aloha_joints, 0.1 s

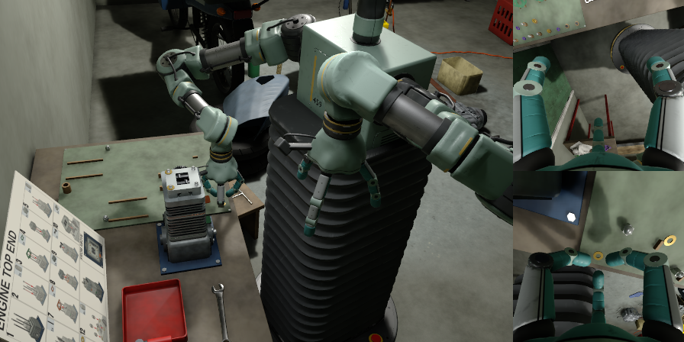R joints 67 39 -98 132 -151 103 3, 322 -146 22, 0 0 -100, -51 -86 0, 25, tips 0 -21 133, 18 10 133, -18 10 133. L joints 126 63 -91 123 -109 135 -75, 339 302 386, 0 0 -100, 0 -100 0, 142, tips 0 82 147, 71 -41 147, -71 -41 147. Torso joints 380. Base. Camera 790 778 971, -41 -66 -63, -86 51 3
[2.197, 1.094, -1.590, 2.143, -1.899, 2.349, -1.317, 1.00, 0.000, 0.082, 0.147, 0.071, -0.041, 0.147, -0.071, -0.041, 0.147, 1.170, 0.681, -1.715, 2.296, -2.633, 1.802, 0.055, 0.17, 0.000, -0.021, 0.133, 0.018, 0.010, 0.133, -0.018, 0.010, 0.133, 0.380, 0.000, 0.000, 0.000]

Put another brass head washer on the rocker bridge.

[2.197, 1.094, -1.590, 2.143, -1.899, 2.349, -1.317, 1.00, 0.000, 0.082, 0.147, 0.071, -0.041, 0.147, -0.071, -0.041, 0.147, 1.134, 0.675, -1.728, 2.263, -2.661, 1.775, 0.061, 0.17, 0.000, -0.021, 0.132, 0.018, 0.010, 0.133, -0.018, 0.010, 0.133, 0.380, 0.000, 0.000, 0.001]
